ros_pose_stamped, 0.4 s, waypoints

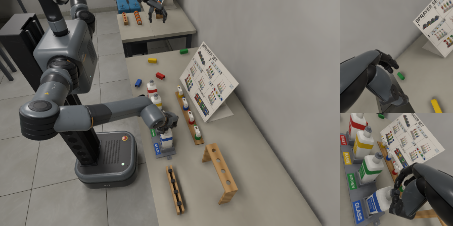R 481 -300 932, 0 -2 -100, 65 76 -1, 8, tips 17 28 108, 25 61 109, 6 44 63, -13 42 57. L 473 472 1082, 0 0 -100, -100 0 0, 68, tips 17 -4 124, 27 -89 125, 6 -89 125, -13 -41 66. Base. Camera 450 -871 1720, 5 64 -76, 100 -8 0
right_pose: {position: {x: 0.4807, y: -0.2999, z: 0.9322}, orientation: {x: 0.345, y: 0.939, z: -0.008, w: 0.002}}
right_gripper: {position: 0.0078}
right_thumb: {thumb_x: 0.0173, thumb_y: 0.0283, thumb_z: 0.1077}
right_index: {index_x: 0.0252, index_y: 0.0611, index_z: 0.1091}
right_middle: {middle_x: 0.0056, middle_y: 0.0440, middle_z: 0.0635}
right_ring: {ring_x: -0.0135, ring_y: 0.0417, ring_z: 0.0566}
left_pose: {position: {x: 0.4727, y: 0.4715, z: 1.0815}, orientation: {x: 0.706, y: -0.708, z: -0.001, w: 0.003}}
left_gripper: {position: 0.0683}
left_thumb: {thumb_x: 0.0167, thumb_y: -0.0042, thumb_z: 0.1237}
left_index: {index_x: 0.0274, index_y: -0.0890, index_z: 0.1247}
left_middle: {middle_x: 0.0056, middle_y: -0.0889, middle_z: 0.1247}
left_ring: {ring_x: -0.0131, ring_y: -0.0405, ring_z: 0.0664}
base: {forward: 0.0000, left: 0.0000, turn_left: 0.000}

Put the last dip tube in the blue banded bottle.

right_pose: {position: {x: 0.4804, y: -0.3007, z: 0.9299}, orientation: {x: 0.345, y: 0.939, z: -0.008, w: 0.002}}
right_gripper: {position: 0.0000}
right_thumb: {thumb_x: 0.0178, thumb_y: 0.0298, thumb_z: 0.1067}
right_index: {index_x: 0.0252, index_y: 0.0591, index_z: 0.1085}
right_middle: {middle_x: 0.0056, middle_y: 0.0440, middle_z: 0.0634}
right_ring: {ring_x: -0.0133, ring_y: 0.0417, ring_z: 0.0565}
left_pose: {position: {x: 0.4728, y: 0.4715, z: 1.0815}, orientation: {x: 0.706, y: -0.708, z: -0.001, w: 0.003}}
left_gripper: {position: 0.0684}
left_thumb: {thumb_x: 0.0166, thumb_y: -0.0036, thumb_z: 0.1237}
left_index: {index_x: 0.0276, index_y: -0.0892, index_z: 0.1247}
left_middle: {middle_x: 0.0056, middle_y: -0.0887, middle_z: 0.1247}
left_ring: {ring_x: -0.0133, ring_y: -0.0406, ring_z: 0.0659}
base: {forward: -0.0002, left: 0.0000, turn_left: 0.000}
